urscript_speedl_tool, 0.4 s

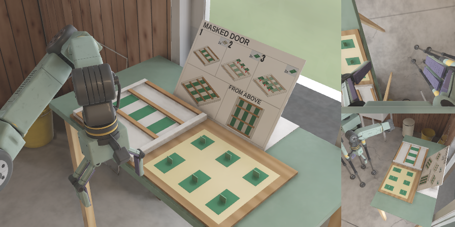R -127 638 636, 6 100 -5, -82 2 -57, 120. Camera 854, 0 58 82, 100 1 0

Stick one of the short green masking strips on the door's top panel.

speedl(in_tool([-0.020, -0.278, 0.060, 0.40, 0.28, -1.29]), a=5)
rq_move(0)
